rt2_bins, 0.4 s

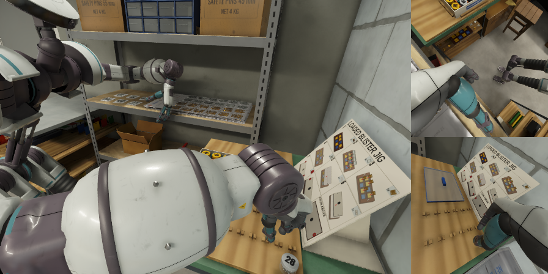R 839 -412 945, -2 4 -100, 91 42 0, 8, tips 21 38 154, 23 79 155, 9 54 93. L 383 348 984, -73 14 -67, -51 53 67, 119, tips 21 14 152, 30 -130 154, 6 -130 154. Base. Camera 645 -735 1352, 3 90 -44, 100 -2 4

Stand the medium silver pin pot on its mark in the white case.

0 155 90 128 128 128 128 237 128 128 128 128 128 128 128 128 128 128 128 128 128 128 128 0 128 128 128 128 128 128 128 128 128 128 128 128
